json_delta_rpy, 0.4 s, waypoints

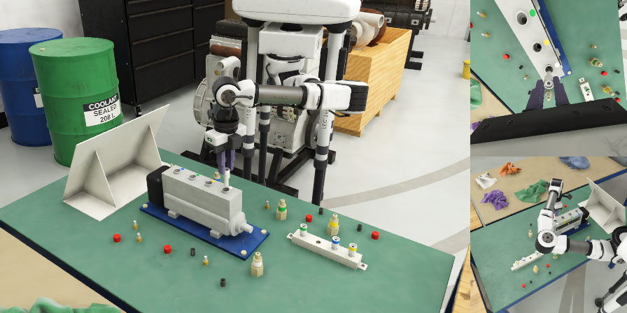R 700 -63 238, 0 -1 -100, -87 50 0, 19. Base. Camera 1612 250 809, -83 -26 -48, -30 95 1

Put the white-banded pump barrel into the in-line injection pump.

{"arm": {"position": {"x": -3.0, "y": -2.3, "z": -7.1}, "grip": 0.00}}
